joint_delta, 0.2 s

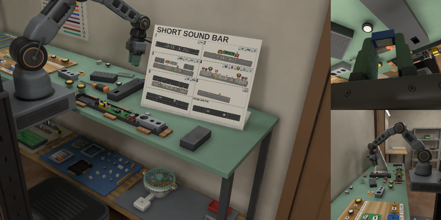R joints 15 37 88 2 64 9, 527 -118 142, -16 7 -98, -42 -91 0, 27. Torso joints 483. Base. Camera -631 -1153 695, 72 52 -46, 60 -80 4

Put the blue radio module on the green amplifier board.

R554435588512476552473 B500500500
